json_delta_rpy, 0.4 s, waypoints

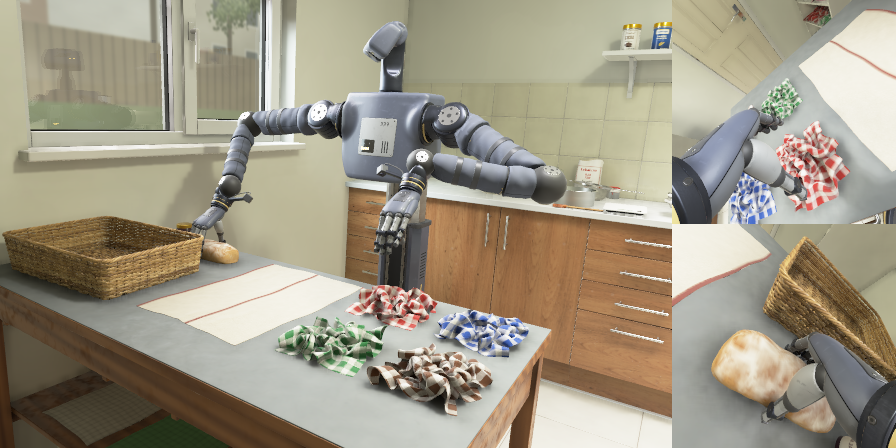R 408 -428 30, -1 0 -100, 100 -1 -1, 89, tips 15 -11 123, 21 92 127, 4 92 125, -12 92 122, -28 92 108. L 402 219 162, 0 0 -100, -100 1 0, 96, tips 15 12 123, 21 -106 124, 4 -106 125, -13 -107 122, -28 -104 102. Base. Camera 1492 786 463, -81 -55 -21, -56 82 4

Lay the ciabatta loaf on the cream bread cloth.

{"right": {"position": {"x": -0.1, "y": 0.6, "z": 4.3}, "rotation": {"roll": 0.1, "pitch": -0.1, "yaw": 0.3}, "grip": 0.75, "thumb": {"thumb_x": 0.0, "thumb_y": 14.7, "thumb_z": 3.0}, "index": {"index_x": 0.1, "index_y": -3.3, "index_z": -1.2}, "middle": {"middle_x": 0.0, "middle_y": -4.1, "middle_z": 0.3}, "ring": {"ring_x": 0.0, "ring_y": -0.7, "ring_z": 0.0}, "little": {"little_x": 0.5, "little_y": -2.4, "little_z": 1.2}}, "left": {"position": {"x": -0.1, "y": -0.1, "z": 0.1}, "thumb": {"thumb_x": -0.1, "thumb_y": 0.0, "thumb_z": 0.0}}}
